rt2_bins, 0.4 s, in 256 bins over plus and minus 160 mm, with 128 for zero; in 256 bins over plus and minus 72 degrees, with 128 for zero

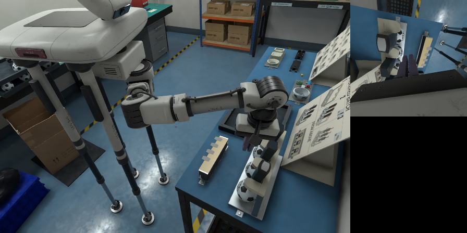R 719 -236 1082, -13 4 -99, -98 -12 13, 5. Base. Camera 689 -716 1631, -29 69 -66, 95 31 -10

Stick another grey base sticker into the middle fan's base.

0 78 167 89 129 120 176 199 128 128 128
